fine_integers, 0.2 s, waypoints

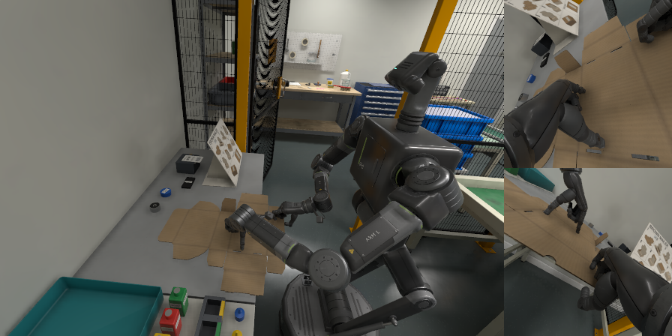R 336 -77 791, 43 0 -90, 90 -2 43, 25, tips 16 20 106, 17 75 108, 6 44 74, -10 40 66, -22 39 60. L 511 45 812, 1 1 -100, -34 94 1, 73, tips 15 13 122, 15 -107 123, 6 -43 75, -10 -41 66, -22 -39 60. Base. Camera 451 715 1523, 3 -87 -49, -100 -6 5
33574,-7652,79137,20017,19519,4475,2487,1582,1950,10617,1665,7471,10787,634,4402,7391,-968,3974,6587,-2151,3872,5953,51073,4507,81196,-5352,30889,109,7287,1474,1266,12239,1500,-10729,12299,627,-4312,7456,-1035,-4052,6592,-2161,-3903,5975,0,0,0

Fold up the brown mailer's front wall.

34998,-7730,79012,20031,19537,4478,2499,1583,1946,10612,1665,7483,10792,635,4410,7391,-1012,3961,6574,-2121,3877,5980,50855,4530,79934,-5426,30937,35,5793,1583,790,12335,1487,-11242,11993,629,-4311,7446,-1043,-4056,6593,-2129,-3914,5968,-11,8,3
